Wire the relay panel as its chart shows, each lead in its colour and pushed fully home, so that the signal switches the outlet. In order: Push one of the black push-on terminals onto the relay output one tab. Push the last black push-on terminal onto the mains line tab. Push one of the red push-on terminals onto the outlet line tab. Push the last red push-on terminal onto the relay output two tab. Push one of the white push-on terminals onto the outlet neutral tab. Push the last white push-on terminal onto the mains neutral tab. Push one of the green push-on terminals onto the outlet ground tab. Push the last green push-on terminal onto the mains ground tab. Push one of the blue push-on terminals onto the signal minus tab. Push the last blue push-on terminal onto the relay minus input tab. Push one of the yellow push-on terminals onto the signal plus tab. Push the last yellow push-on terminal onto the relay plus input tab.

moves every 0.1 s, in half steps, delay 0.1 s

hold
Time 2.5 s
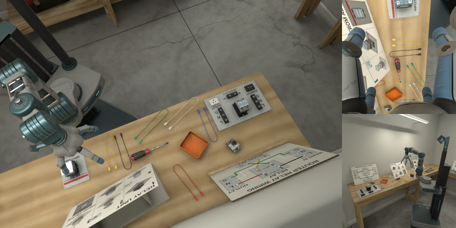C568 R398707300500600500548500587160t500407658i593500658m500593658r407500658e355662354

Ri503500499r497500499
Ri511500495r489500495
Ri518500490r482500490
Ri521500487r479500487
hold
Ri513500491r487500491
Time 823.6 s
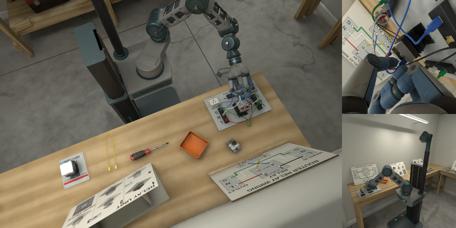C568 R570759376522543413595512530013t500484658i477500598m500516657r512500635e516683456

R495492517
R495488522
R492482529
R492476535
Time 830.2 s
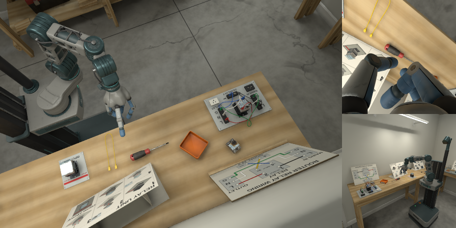C568 R430735344508590458598499518013t500484658i477500598m500516657r374500636e366664407

R497504490505518493500
R493508482508528491500
R491512479510536490500
R489516476512546486500
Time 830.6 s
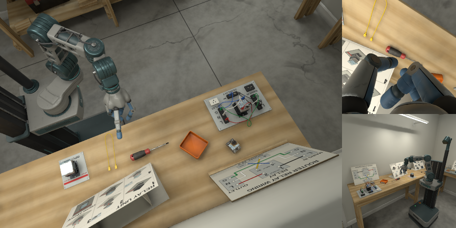C568 R429736342507592460600495505013t500484658i477500598m500516657r374500636e368664406

R485516471513556484500
R480516465515566483500
R479520463516572482500
R474520462516578482500e514496463
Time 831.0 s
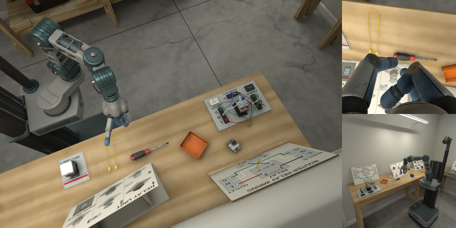C568 R426739336502594467593486465013t500484658i477500598m500516657r374500636e371665401

R472518461515582483500e514494460
R470520460516586485500
R467520462517590486500
R464516465516592488500
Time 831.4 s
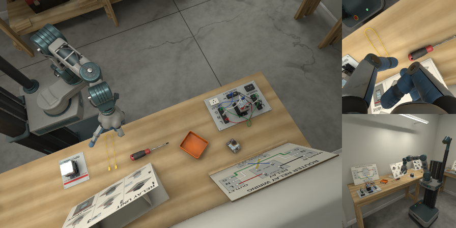C568 R420744328497598478555483418013t500484658i477500598m500516657r374500636e374665393

R461514464514592492500
R463514466512590493500e505498458
R462512469512586496500e504496456
R462510471510582497500
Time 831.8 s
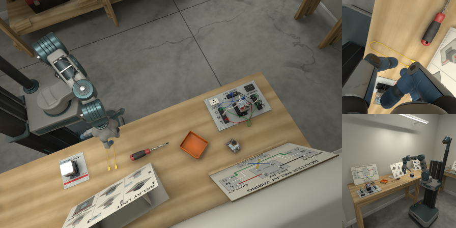C568 R412747322494599492491491401013t500484658i477500598m500516657r374500636e376666384

R464510475512576498500
R467508478510570500500
R469506481508562501500
R473504486507552502500
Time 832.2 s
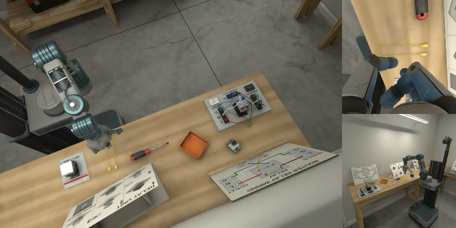C568 R405749316493600503439499421013t500484658i477500598m500516657r374500636e376666376

R478502489505542503500
R485502491504530502500
R491502495503520500500
R493500498501510502500
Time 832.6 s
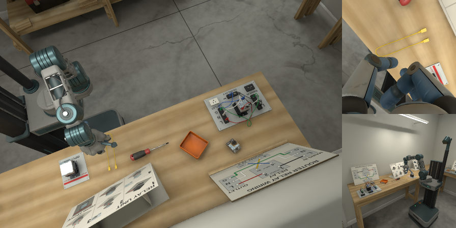C568 R400750314494599509417500444013t500484658i477500598m500516657r374500636e376666371

hold
hold
hold
R500500500
Rt500492499i509500526m500509499r502500502
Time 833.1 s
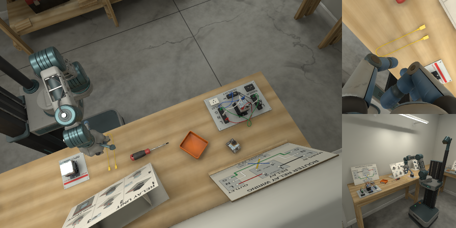C568 R399750314493599510414500448013t500484658i477500598m500516657r374500636e376667371

R500504497500502500500t500486488i573500565m500516480
R499506496500504500500t500484471i647500536m500516470
R497510492500506500500t500489473
R497514490500510500500t500497482m500502484
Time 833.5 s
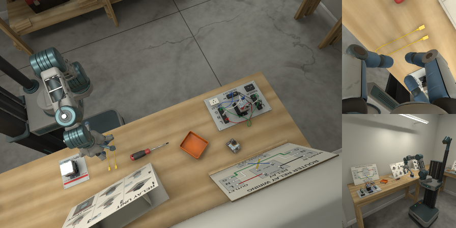C568 R399751313494599510414500450040t500471639i564500665m500529638r376500638e376667370

R496518488500512500500t500506494m500494494
R496522485499512498500t500511498m500489498
R496522485499512498500t500513499m500487499
R496522485500514500500t500502498i501500499m500496498r501500501
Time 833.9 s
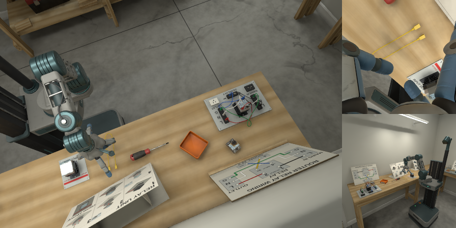C568 R399755310495599511410500457029t500476628i623500639m500524627r376500638e376668367

R496522485500514500500t500503500m500497500r500500501
R495522484500514500500t500502499m500497498r501500501
R493522485500514500500t500508496i497500503m500491494r506500505
R496522485500514500500t500501500i500500499m500499500r500500499
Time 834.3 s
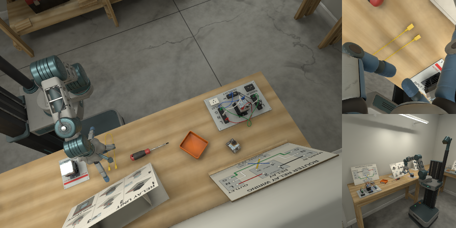C568 R397760307496599512406500467019t500481627i624500638m500519626r377500639e377669363

R497520487499512498500t500503498i497500502m500495497r503500502
R496516488499510498500t500499502i501500499m500501503r497500498
R495512491500508500500t500502499i498500502m500497499r501500501
R498510494500506500500t500499502i502500498m500502503r497500498
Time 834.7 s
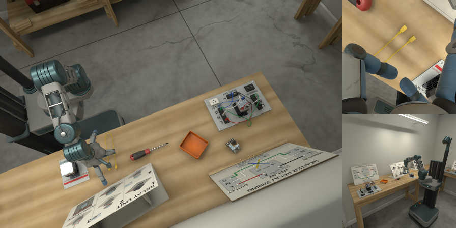C568 R397764304497599512403500476012t500484626i622500640m500515625r378500640e377671359

R500506497t500499502m500502503
hold
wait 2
Ri501500499r496500495
Ri491500508
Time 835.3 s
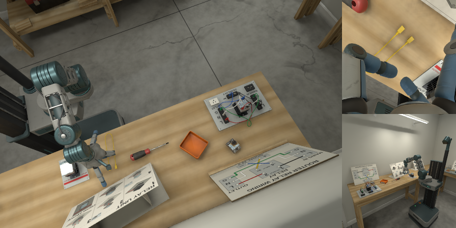C568 R397765304497599512403500477014t500483628i624500639m500517628r376500638e377671359

Ri488500510
Ri486500511
Ri486500510
Ri485500509
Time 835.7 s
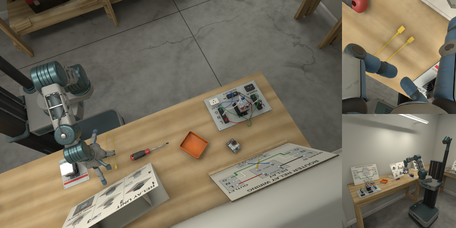C568 R397765304497599512403500477014t500483628i614500647m500517628r372500634e377671359

Ri485500509
Ri484500508
Ri484500507
Ri484500506
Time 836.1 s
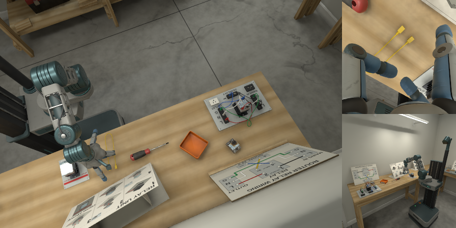C568 R397765304497599512403500477014t500483628i597500657m500517628r372500634e377671359

Ri483500506
Ri483500505
Ri483500504
Ri483500503
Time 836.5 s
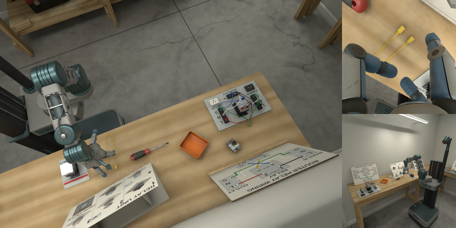C568 R397765304497599512403500477014t500483628i578500665m500517628r372500634e377671359

Ri483500502
R497500500i483500501
Ri483500501
Ri483500500
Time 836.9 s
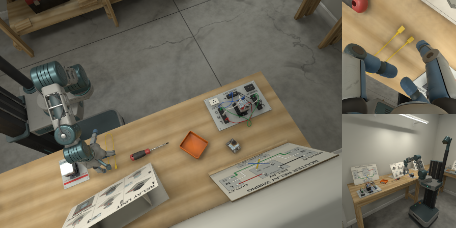C568 R396765304497599512403500477014t500483628i558500668m500517628r372500634e377671359

Ri483500499
Ri483500498
Ri483500497
R502502499i483500496
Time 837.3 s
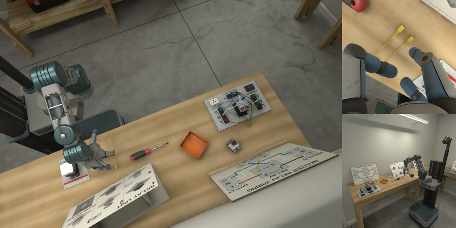C568 R396765304497599512403500477015t500483628i538500667m500517628r372500634e377671359

R502506496i483500496
R502510493i484500495
R502514493i484500494
R504516492i484500493
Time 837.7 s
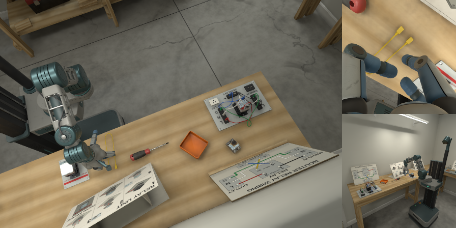C568 R397766303497599512403500477015t500483628i519500663m500517628r372500634e377671358

R504520489i485500493
R504520489i485500492
R504518489i486500491
R504514492i488500491
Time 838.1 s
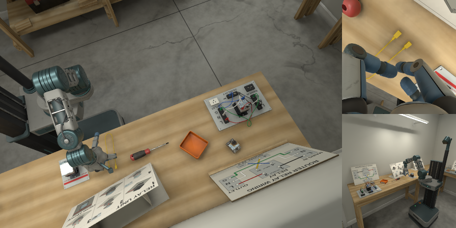C568 R397770301497599512403500477015t500483628i501500655m500517628r372500634e378673355

R502512493500502500500i491500493
R502508496i493500494
Ri494500494
hold
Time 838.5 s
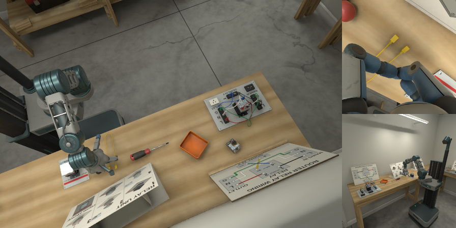C568 R398772299497599512403500478015t500483628i489500647m500517628r372500634e379674352

Ri496500495
Ri496500495
Ri496500495
Ri496500495
Ri496500495
Ri496500495
Ri496500494
hold
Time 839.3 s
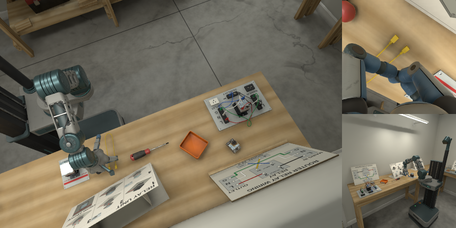C568 R398772299497599512403500478015t500483627i484500639m500517628r372500634e379674352

R500506497i497500494
R502512496i497500494
R505518493i497500494
R508522491i496500494
R508526488i497500494
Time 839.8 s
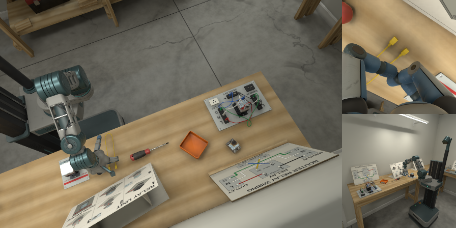C568 R398775299497599512403500478015t500483627i482500633m500517628r372500634e380675351

R507530487i497500494
R508530488i497500494
R508530491i498500494
R505526493i498500494
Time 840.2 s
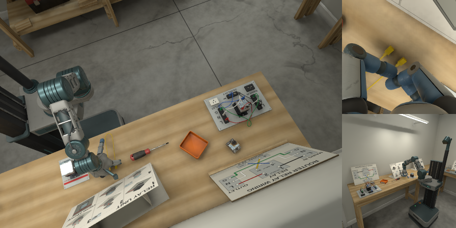C568 R400781296497599512403500478016t500483628i479500628m500517628r372500634e381679346

R502520496i498500494
R502516499i499500494
R500512500i499500494
R500510500i499500495
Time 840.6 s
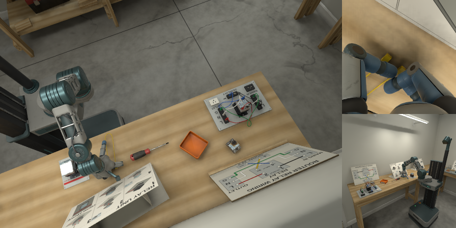C568 R401785295497599512403500478015t500483628i477500621m500517628r372500634e382681344

R500506500i499500494
R500504500i499500494
Ri500500494
Ri500500495
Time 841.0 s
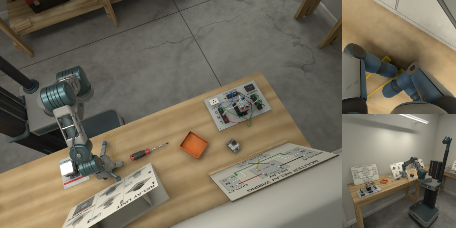C568 R401787295497599512403500478015t500483628i476500614m500517628r372500634e383681343

Ri500500495
Ri500500494
Ri500500498r498500498
Ri500500498
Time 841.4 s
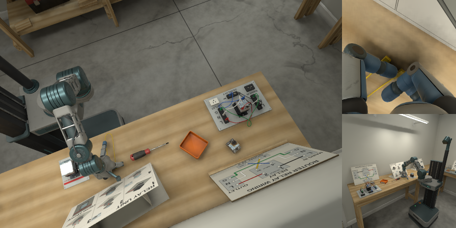C568 R401787295497599512403500478015t500483627i476500608m500517627r372500634e383681344

Ri500500498
Rr498500498
Ri500500498
Ri500500498
hold
Rt500503502i500500498m500498501
Ri500500498
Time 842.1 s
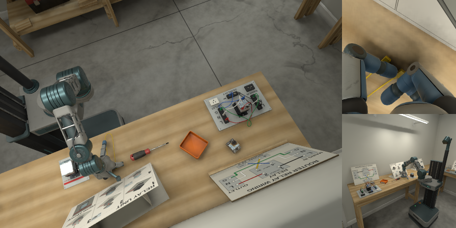C568 R401787295497599512403500478015t500483627i476500604m500517627r369500631e383681344

Ri500500498
Ri500500498
Ri500500498m500499500
Ri500500498
hold
Ri500500498
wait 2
Rt500498504i500500499m500498501
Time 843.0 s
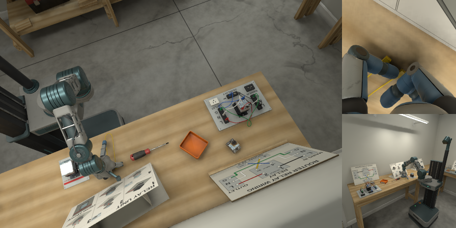C568 R401787295497599512403500477009t500487628i476500599m500514628r369500631e383681344

Rt500501502
Rt500503501
Rm500498501
hold
hold
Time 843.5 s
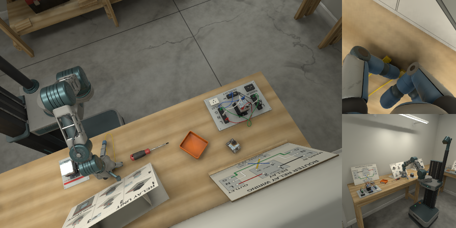C568 R401787295497599512403500478004t500489629i476500599m500512629r369500631e383681344

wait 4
R500502500
hold
hold
Rt500501501
hold
hold
Rt500504502m500498501
R498504501
Rt500503501
Rm500497499
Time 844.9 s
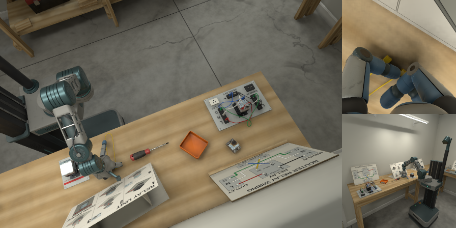C568 R401786295498599511403500477003t500491631i476500599m500512631r369500631e383681344

Rm500496498
hold
R497508500
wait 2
R497506500
R497504500
R497502500
R497500500
R497498500
R497496500
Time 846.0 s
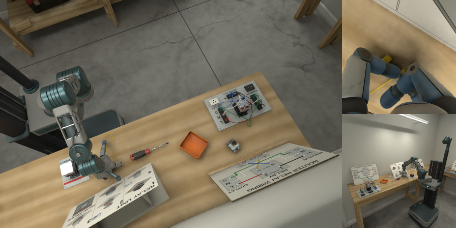C568 R401786295497599512403500478002t500491632i476500599m500511631r369500631e383681344

R500494500
R500492500
R500488500
R500484500
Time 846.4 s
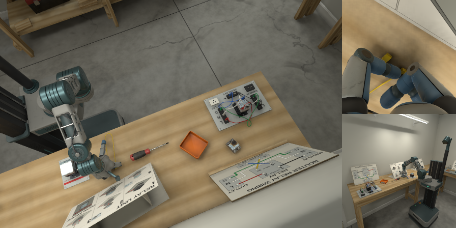C568 R401784295497599512403500478001t500491632i476500599m500512632r369500631e382680345

R500480500
R500480500t500501500
R500486500
hold
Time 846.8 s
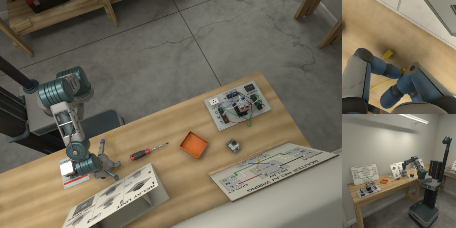C568 R401780295497599512403500478001t500492632i476500599m500512632r369500631e382679346

hold
hold
R500492503
R499482506499498498500
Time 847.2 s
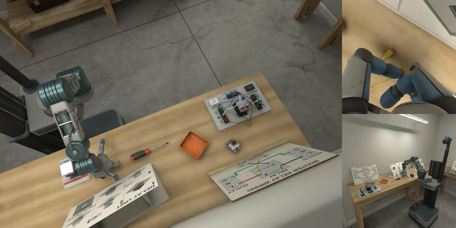C568 R401780295497599512403500478001t500491633i476500599m500512632r369500631e382679346

R497468510498498497500
R496456514496498498500
R495446517496498498500
R495442517495498497500
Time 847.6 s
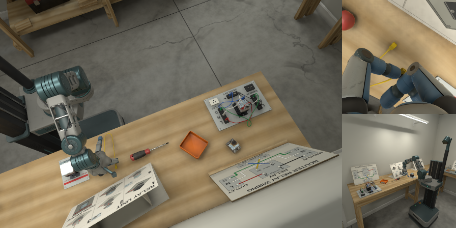C568 R400772297499600509403501476001t500491633i476500599m500512632r369500631e380675351

R494442515495498497500
R494444515495498497500
R495442517496498498500
R495442517496498498500
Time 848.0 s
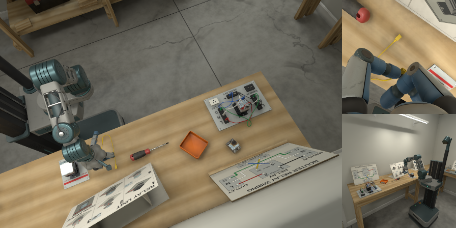C568 R399760301501600505403503475001t500491633i476500599m500512632r369500631e376670360

R495440517496500498500
R497436518495500497500
R496432521493502498500
R496432521493504501500
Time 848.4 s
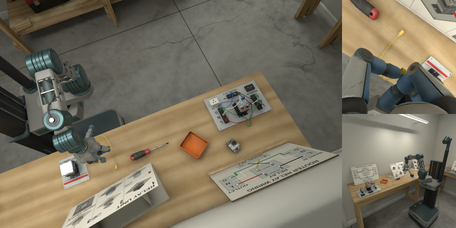C568 R399747304504600501403504474001t500491633i476500599m500512632r369500631e373666369

R497432518493504501500
R498432517493502498500
R499430511491500495500
R502430506487500490500
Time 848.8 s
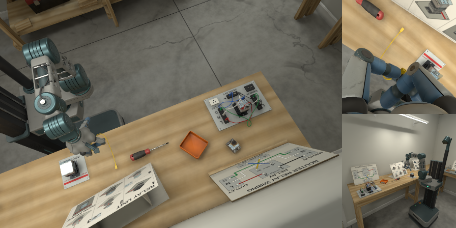C568 R398730308505600493403504476001t500491633i476500599m500512632r369500631e370662380

R504430499484498487500
R506432495483496485500
R508432494482496484500
R508432494482496484500
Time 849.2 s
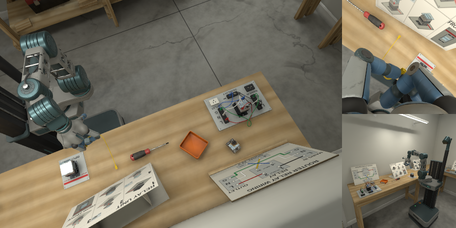C568 R399717307514597483404509474001t500491633i476500599m500512632r369500631e368661385

R509432495481494489500
R510436497483490495500
R513440497485488504500
R513442497487484513500
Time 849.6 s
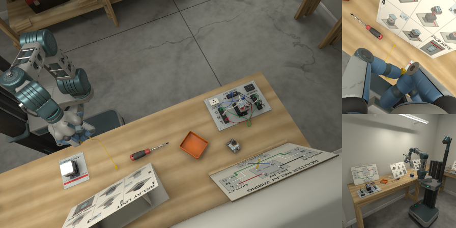C568 R401703307521593471406510467001t500491633i476500599m500512632r369500631e367661387

R516444500488482517500e501502494
R517450502488482517500e504504489
R510470503493488511500
R501488502
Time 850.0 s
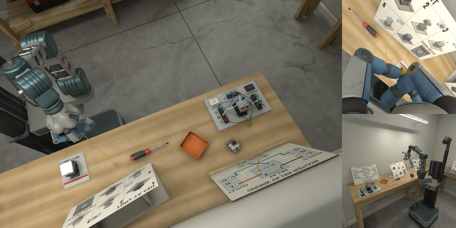C568 R404692306514592465411497456001t500491633i476500599m500512632r369500631e368661385

Re496506498
Re498506497
Re496506495
Re498506497
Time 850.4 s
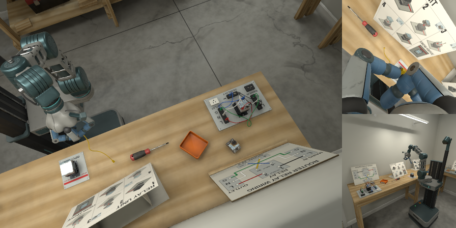C568 R404691306514592464411496455001t500491633i476500599m500512632r369500631e368662384

hold
hold
hold
hold
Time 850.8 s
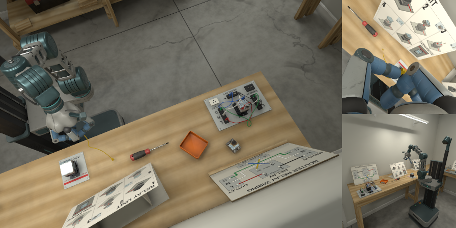C568 R404691306514592464411496455001t500491633i476500599m500512632r369500631e368662384

hold
hold
hold
hold
